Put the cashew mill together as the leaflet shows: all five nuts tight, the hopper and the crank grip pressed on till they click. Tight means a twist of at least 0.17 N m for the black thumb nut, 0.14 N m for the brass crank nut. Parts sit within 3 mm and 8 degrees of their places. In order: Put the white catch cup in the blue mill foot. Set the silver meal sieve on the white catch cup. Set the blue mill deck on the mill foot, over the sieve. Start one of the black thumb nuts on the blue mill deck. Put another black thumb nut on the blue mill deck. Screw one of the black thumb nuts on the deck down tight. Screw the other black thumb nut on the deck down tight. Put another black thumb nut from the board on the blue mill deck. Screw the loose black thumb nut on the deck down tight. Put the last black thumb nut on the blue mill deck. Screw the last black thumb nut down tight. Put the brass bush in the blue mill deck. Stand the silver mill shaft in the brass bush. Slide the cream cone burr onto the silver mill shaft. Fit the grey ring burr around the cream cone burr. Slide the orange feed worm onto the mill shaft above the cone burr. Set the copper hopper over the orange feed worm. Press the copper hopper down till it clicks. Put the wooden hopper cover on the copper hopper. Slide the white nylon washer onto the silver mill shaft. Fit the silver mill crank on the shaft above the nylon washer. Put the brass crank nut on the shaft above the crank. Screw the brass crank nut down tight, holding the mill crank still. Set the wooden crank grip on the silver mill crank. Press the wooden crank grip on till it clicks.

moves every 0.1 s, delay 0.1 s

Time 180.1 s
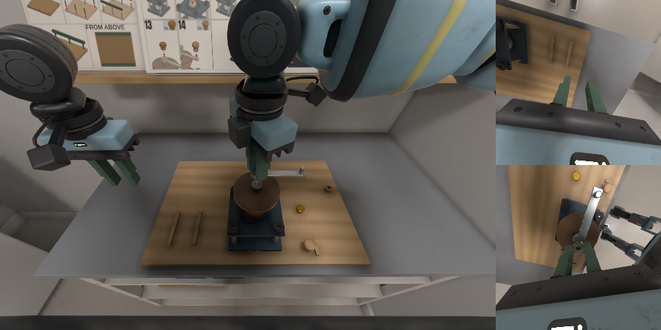C546 R505562304500600500551500414022e581510292 L437571302500600499400500493029e374513259 E500546

L500501500
hold
hold
hold
R500502501
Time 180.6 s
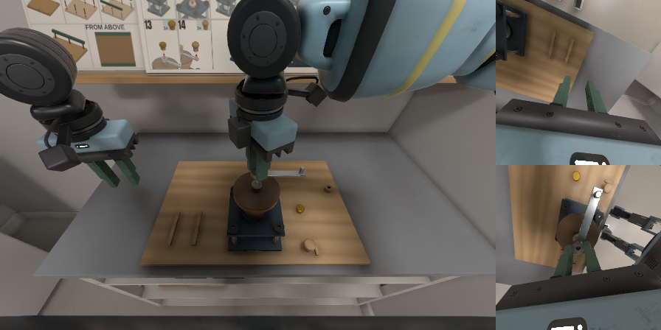C546 R505562304500600500551500414022e581510292 L437571303500600499401500484029e374513259 E500546

R499504501
R499506501
R500506501
R500506500
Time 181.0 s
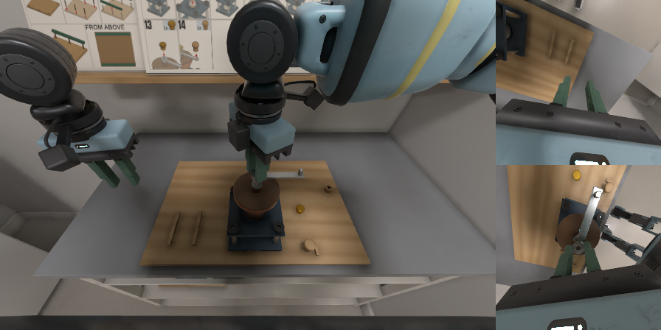C546 R505565304500600500551500414022e580511292 L437571303500600499401500485029e374513259 E500546

R500505500
R500505500
R500505500
R500506500
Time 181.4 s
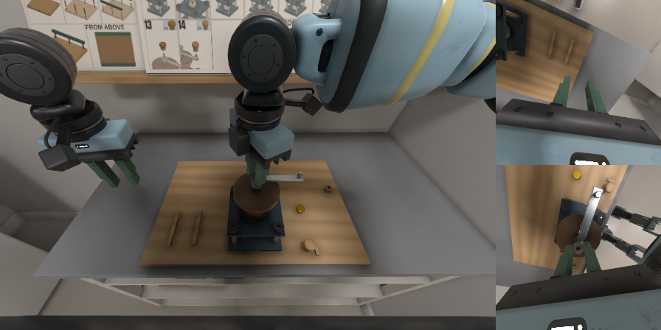C546 R505567304500600500551500414022e580512293 L437571303500600499401500485029e374513259 E500546

R500506500
R500506500
R500505500
hold
